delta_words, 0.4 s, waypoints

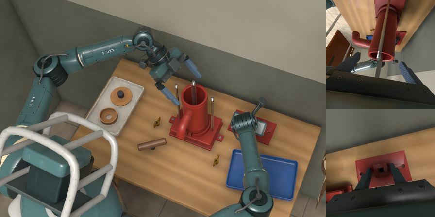R 182 1507 797, 22 87 44, 90 -1 -43, 51. L -37 1275 813, 57 71 -42, 59 0 81, 110. Base. Camera 1532, -7 86 50, 100 9 0

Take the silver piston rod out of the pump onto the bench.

R left 13 up 55 near 19 tipnear 1 ccw 8 tipleft 2 open 11 L right 15 down 24 near 10 B500500500
